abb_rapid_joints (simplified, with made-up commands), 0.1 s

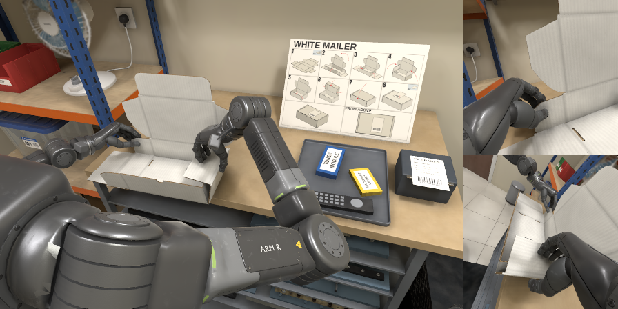R joints 48 36 -38 101 79 -78 -30, 466 -116 946, 2 8 -100, 28 95 9, 52, tips 15 13 124, 21 80 125, 4 82 125, -13 81 121, -28 83 110. L joints 16 43 -26 103 40 -17 33, 543 187 905, 47 -57 -67, -82 -2 -57, 0, tips 17 -43 124, 25 -59 125, 6 -52 125, -12 -48 121, -28 -53 110. Torso joints 309. Base. Camera -97 -415 1470, 72 31 -62, 34 -94 -7
T_ROB_R: MoveAbsJ [47.7,36.5,-37.8,101.1,79.1,-78.3,-29.7], v10, fine, tool0;
T_ROB_R: g_MoveTo 52.4;
T_ROB_R: Set_thumb [14.7,13.4,124.5];
T_ROB_R: Set_index [21.1,79.9,125.3];
T_ROB_R: Set_middle [4.1,81.7,125.3];
T_ROB_R: Set_ring [-12.6,80.6,121.5];
T_ROB_R: Set_little [-27.9,82.9,109.5];
T_ROB_L: MoveAbsJ [15.7,42.5,-26.0,103.2,40.5,-16.8,33.1], v10, fine, tool0;
T_ROB_L: g_MoveTo 0.0;
T_ROB_L: Set_thumb [17.4,-43.3,123.6];
T_ROB_L: Set_index [24.9,-58.6,125.2];
T_ROB_L: Set_middle [5.5,-52.2,125.2];
T_ROB_L: Set_ring [-12.5,-48.3,120.6];
T_ROB_L: Set_little [-27.6,-53.1,109.6];
Set_torso [308.7];
Set_base [0.0,0.0,0.0];

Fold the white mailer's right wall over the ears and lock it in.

T_ROB_R: MoveAbsJ [45.7,38.3,-38.5,109.2,68.5,-76.9,-11.2], v400, fine, tool0;
T_ROB_R: g_MoveTo 59.4;
T_ROB_R: Set_thumb [14.7,9.5,124.5];
T_ROB_R: Set_index [20.6,86.0,125.3];
T_ROB_R: Set_middle [4.1,85.2,125.3];
T_ROB_R: Set_ring [-12.6,85.1,121.4];
T_ROB_R: Set_little [-27.9,86.4,109.5];
T_ROB_L: MoveAbsJ [15.6,42.5,-26.0,103.2,40.2,-16.5,32.9], v10, fine, tool0;
T_ROB_L: Set_thumb [8.1,-70.5,109.5];
T_ROB_L: Set_index [20.2,-42.5,118.2];
T_ROB_L: Set_middle [4.9,-42.1,119.4];
T_ROB_L: Set_ring [-11.5,-43.2,117.6];
T_ROB_L: Set_little [-27.5,-53.1,109.6];
